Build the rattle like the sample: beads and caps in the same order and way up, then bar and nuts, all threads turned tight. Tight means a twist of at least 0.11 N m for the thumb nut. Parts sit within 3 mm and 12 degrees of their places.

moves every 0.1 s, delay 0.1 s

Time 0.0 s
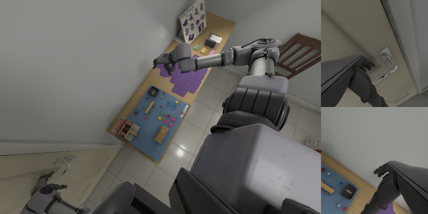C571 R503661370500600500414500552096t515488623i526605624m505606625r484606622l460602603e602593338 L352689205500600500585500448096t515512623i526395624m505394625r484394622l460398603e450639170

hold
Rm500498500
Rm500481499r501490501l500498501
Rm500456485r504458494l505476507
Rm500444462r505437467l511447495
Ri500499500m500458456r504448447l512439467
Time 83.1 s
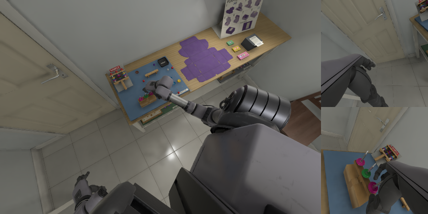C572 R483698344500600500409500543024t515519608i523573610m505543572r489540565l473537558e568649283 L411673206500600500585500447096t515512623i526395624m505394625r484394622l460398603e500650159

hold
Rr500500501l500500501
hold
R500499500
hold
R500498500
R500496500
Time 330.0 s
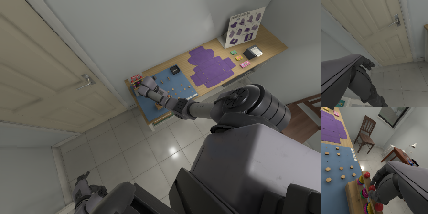C572 R505720343500600500593500464012t515533624i522560625m505559625r488543556l472540551e530645294 L413674204500600500586500448096t515512623i526395624m505394625r484394622l460398603e503651158

R499500500501466500500i500501500m500501500
R500501499501455500500t500497500i500503500m500503500
R500501499500446500500t500495500i500504500m500505500
R500500499500443500500t500496500i500503500m500504500
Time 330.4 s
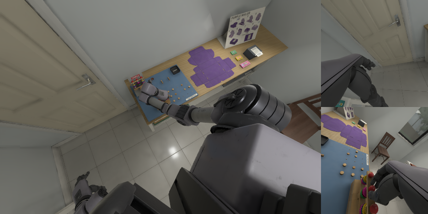C572 R505720343500600499598500522017t515530624i522563625m505561625r488543556l472540551e537650280 L413674204500600500586500448096t515512623i526395624m505394625r484394622l460398603e503651158

R500499499501442500500t500498500m500504500r500499503l500499502
R500499499501442501500r500497506l500499504
R500500499500441501500i500501500r500497506l500499504
R500500500500441501500r500499505l500499505
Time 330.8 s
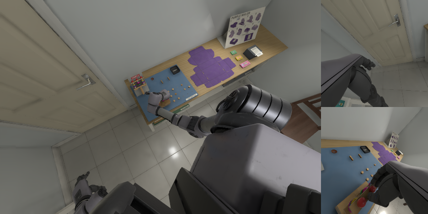C572 R505720342500600499556500583023t515527624i522565625m505566625r488542558l473539553e551652270 L413674204500600500586500448096t515512623i526395624m505394625r484394622l460398603e503651158

R500500499500441501500r500500504l500499504
R501499500501441501500r500500504l500499504
R501500500500442502500
R501500500500445502500
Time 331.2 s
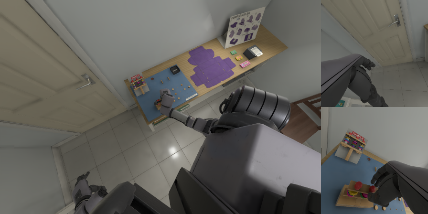C572 R505720342502600500474501596024t515527624i522566625m505566625r489540565l473538558e571651268 L413674204500600500586500448096t515512623i526395624m505394625r484394622l460398603e502651158

R500500500500448502500
R500500500499450501500
R500500501499449501500
R500499501499452501500
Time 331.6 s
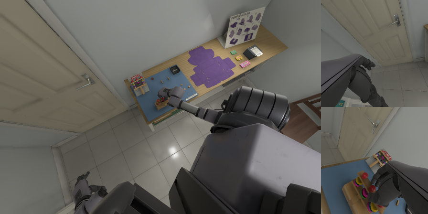C572 R505720342501600501413501549024t515527624i522566625m505566625r489540566l473538559e584646280 L413674204500600500586500448096t515512623i526395624m505394625r484394622l460398603e502651158

R500499500498456501500
R499499499498464501500
R499499500498474501500
R500500500499484500500
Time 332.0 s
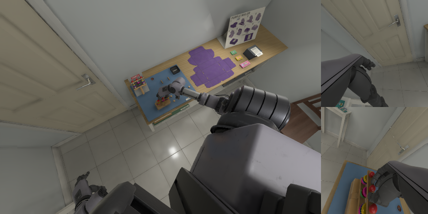C572 R505720342500600501401500483024t515527624i522566625m505566625r489540566l473538559e584641299 L413674204500600500586500448096t515512623i526395624m505394625r484394622l460398603e503651158

R500499500499491500500
R500500500499496500500
hold
hold
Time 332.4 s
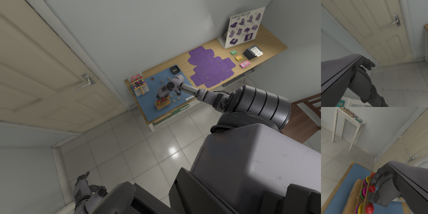C572 R505720342500600500404500471024t515527624i522566625m505566625r489540566l473538559e582641301 L413674204500600500586500448096t515512623i526395624m505394625r484394622l460398603e503651158

hold
Rt500501500m500499500
Rt500504500i500497500m500496500
hold
R500500500500502500500t500504500i500497500m500495500
R500500500500506500500t500503500i500497500m500496500
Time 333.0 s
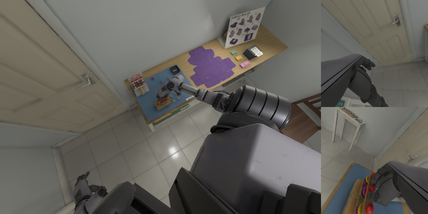C572 R505720342500600500404500471019t515530624i522564625m505563625r489540566l473538559e582641301 L413674204500600500586500448096t515512623i526395624m505394625r484394622l460398603e503651158

R500500499500511500500t500503500i500497500
R500500499500518500500t500503500i500497500
R500500499500525500500t501510497i500497499m500496498r500500499l500500499
R500500499500532500500t503521492i499492497m500491495r500500497l500500497
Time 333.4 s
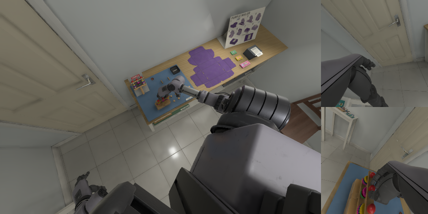C572 R505720342500600500401500488013t514532624i522561625m505560625r489540566l473538559e585641298 L413674204500600500586500448096t515512623i526395624m505394625r484394622l460398603e503651158

R500500500500537500500t504524490i499490496m500489494
R499500500501540500500t504520492m500490495r500500497
R499500499501540500500i499489496m500490496r500500497l500500498
R499500499501540500500l500500498
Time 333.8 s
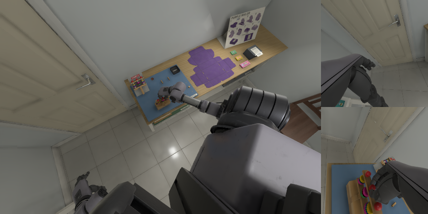C572 R505720342500600499408500539009t514536623i522561625m505558624r489540563l473538557e586645285 L413674204500600500586500448096t515512623i526395624m505394625r484394622l460398603e503651158

R499500500501540499500t503519493r500500497l500500498
R498500500501541499500t503518494r500501497l500501498
R498500500501540500500t503517494i499490497m500492497l500501498
R499500500500539500500t503516494i499491497m500493497r500501497l500501498
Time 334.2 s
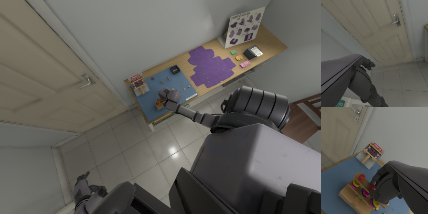C572 R505720342500600499445501584009t514535624i522561625m505558624r489541559l473538554e578649271 L413674204500600500586500448096t515512623i526395624m505394625r484394622l460398603e503651158

R500500501500540499500t503515495i499492498r500501498l500501498
R500500501500540499500t503514495m500494497
R499500501501540499500t503513496i499493498r500501499l500501499
R499500501500540499500m500495498l500501499
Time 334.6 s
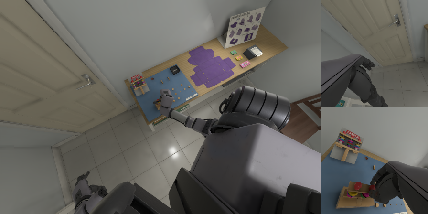C572 R505720342499600499500501600010t514535624i522561625m505558625r488542556l472539552e566652266 L413674204500600500586500448096t515512623i526395624m505394625r484394622l460398603e503651158

R499500500500540499500t503512496i500494498
R500500501500541499500
R500500501500540499500t504512496i500495498
R500500501499540499500m500495498
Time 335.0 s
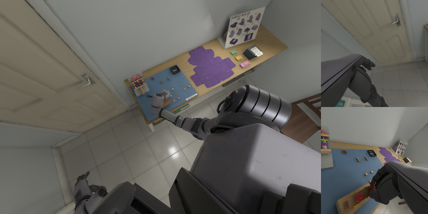C572 R505720342499600500562500578010t513534624i522560625m505558625r488543556l472540551e548652271 L413674204500600500586500448096t515512623i526395624m505394625r484394622l460398603e503651158

R500500501499540499500t506512496
R500499501499540499500t506513496
R500499501499541499500t507515496m500494498
R501500501499540499500t507516495i500495499m500493497
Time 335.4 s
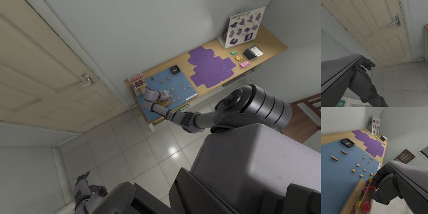C572 R505720342499600500593501538010t512534624i522559624m505559625r488543556l472540551e539650278 L413674204500600500586500448096t515512623i526395624m505394625r484394622l460398603e503651158

R501499501499540499500m500493497
R501499501499535499500t508515495
R501500500499529500500t508514496
R501500500499521500500t509513496i500496498m500494497
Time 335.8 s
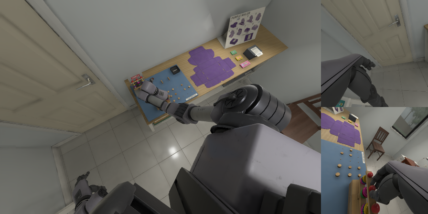C572 R505720342500600501599500483010t512534624i522560625m505559625r488543556l472540551e531647289 L413674204500600500586500448096t515512623i526395624m505394625r484394622l460398603e503651158

R501499501499514500500t509512497
R501499501499508500500t509511497i500497499m500495498
Rt508512496i499494498m500497499
hold
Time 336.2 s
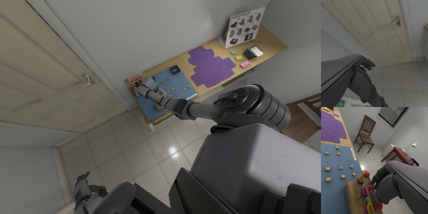C572 R505720342500600500592500461009t513535624i522561625m505557624r488543556l472540551e530645294 L413674204500600500586500448096t515512623i526395624m505394625r484394622l460398603e503651158

hold
Rt504506498i500497499m500499499
R502500502500499499500t500500501i500501500m500500499
R502500502500495499500t500499500m500501500
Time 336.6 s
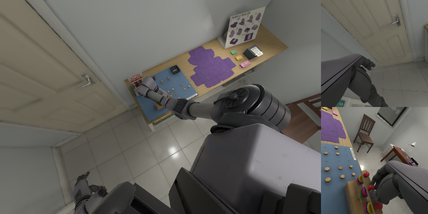C572 R505720342500600500592500461009t513534624i522561625m505557624r488543556l472540551e530645294 L413674204500600500586500448096t515512623i526395624m505394625r484394622l460398603e503651158

R501500501500489500500i500501500
R501499501500480500500t501500499i500501500m500501500
R500498500500470500500t501499500i500502500m500502500
R499495500500458500500t501495500i500505500m500506500
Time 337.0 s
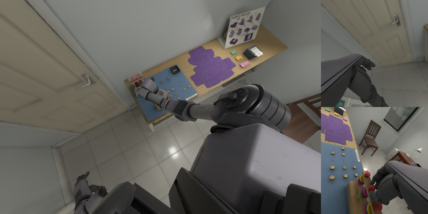C572 R505720342500600500597500477013t513532624i522563625m505558624r488543556l472540551e531646291 L413674204500600500586500448096t515512623i526395624m505394625r484394622l460398603e503651158

R499492500500448500500t501493500i501506500m500511500r500498505l500499504
R500490499500444500500t501494500m500509501r500499505l501497505
R500489498500443500500m500505501r500499505l501498506
R499491498500442500500i500500501r500499505l500499505
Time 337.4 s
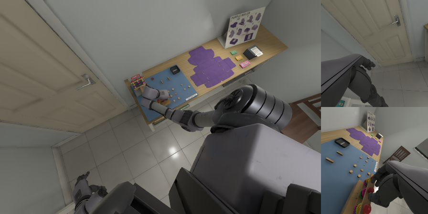C572 R505717343500600500589500546027t514526624i522568625m505568624r488541559l473539554e541651277 L413674204500600500586500448096t515512623i526395624m505394625r484394622l460398603e503651158

R497495498500443501500r500499505
R496498497501442501500t501500500l500500502
R494499496501441501500
R492499495500441501500r500500501
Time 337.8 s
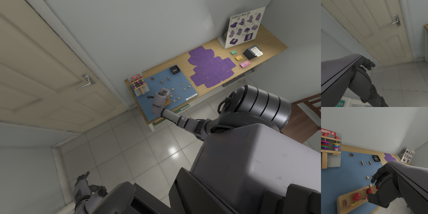C572 R503714341501600500512500599028t515525624i522569626m505569625r489540565l473538559e564652265 L413674204500600500586500448096t515512623i526395624m505394625r484394622l460398603e503651158

R491499496499443501500
R491499495499442501500
R490499495500442502500
R490499496499443502500
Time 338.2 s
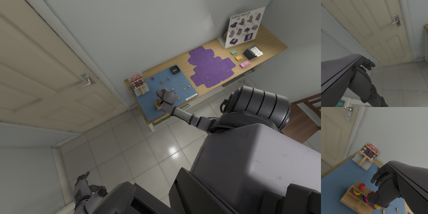C572 R500714340502600500441501581028t515525624i522568626m505569625r489540566l473538559e575650269 L413674204500600500586500448096t515512623i526395624m505394625r484394622l460398603e502651158

R491499496499442501500
R492498496499441501500
R493499497498442501500
R496500499498441500500
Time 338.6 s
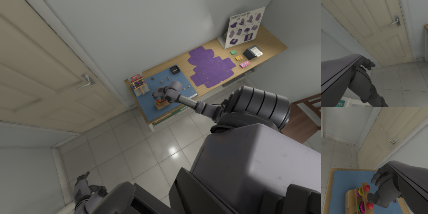C572 R496714337501600502400501497028t515525624i522568626m505569625r489540566l473538559e580645293 L413674204500600500586500448096t515512623i526395624m505394625r484394622l460398603e503651158

R497502500498443500500
R498505500498441500500
R499507500497441500500
R499508500498441500500
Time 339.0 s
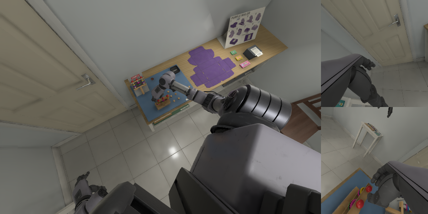C572 R496715338501600502428502431028t515525624i522568626m505569625r489540566l473538559e567644303 L413674204500600500586500448096t515512623i526395624m505394625r484394622l460398603e503651158

R499508499498443499500
R498506499498450499500
R498503499499459499500
R500501500500470499500
